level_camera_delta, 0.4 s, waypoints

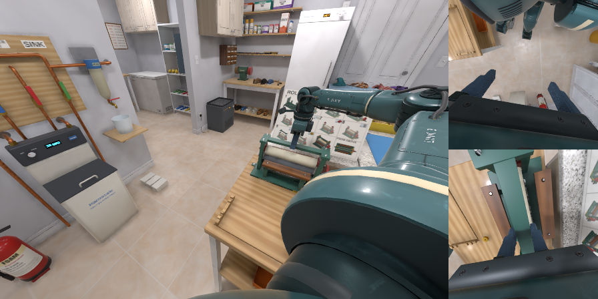R 306 354 556, 0 100 0, 49 0 87, 30. L -241 94 15, 0 100 0, -78 0 -62, 110. Base. Head -39 34. Camera 542, 0 57 82, 100 0 0

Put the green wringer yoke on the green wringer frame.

R499503500500500500492 L500500500 B500500500
